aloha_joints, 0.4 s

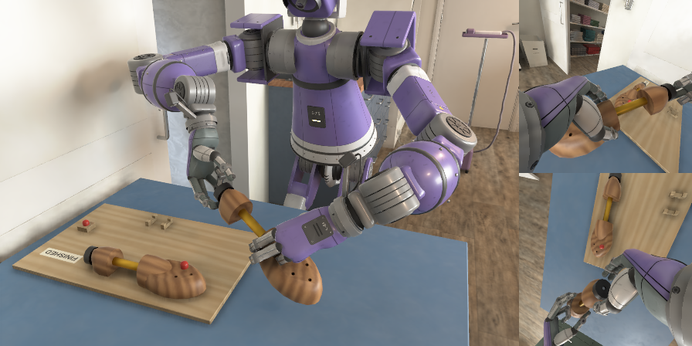R joints 105 40 -84 107 -108 59 -10, 554 1 194, 35 87 -36, 15 -43 -89, 56, tips 15 12 124, 24 82 125, 6 82 125, -10 40 66. L joints 84 37 -50 61 108 -65 -5, 609 139 141, -33 -64 -69, -90 43 3, 55, tips 15 -11 124, 24 -80 125, 6 -82 126, -10 -43 55. Torso joints 441. Base. Camera 1166 415 559, -80 -43 -41, -47 88 -1
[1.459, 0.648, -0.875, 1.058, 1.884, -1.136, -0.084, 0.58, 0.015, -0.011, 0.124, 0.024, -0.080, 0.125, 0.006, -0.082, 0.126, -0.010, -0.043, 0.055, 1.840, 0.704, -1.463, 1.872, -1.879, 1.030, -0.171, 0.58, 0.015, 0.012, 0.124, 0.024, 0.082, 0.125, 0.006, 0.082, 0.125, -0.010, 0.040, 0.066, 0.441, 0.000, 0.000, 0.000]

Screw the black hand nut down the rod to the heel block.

[1.460, 0.649, -0.873, 1.058, 1.887, -1.138, -0.083, 0.42, 0.023, -0.068, 0.102, 0.020, -0.048, 0.117, 0.006, -0.055, 0.117, -0.010, -0.043, 0.055, 1.797, 0.753, -1.546, 2.041, -2.432, 0.955, -0.220, 0.58, 0.015, 0.011, 0.124, 0.023, 0.083, 0.125, 0.006, 0.083, 0.125, -0.010, 0.040, 0.065, 0.441, 0.000, 0.000, 0.000]
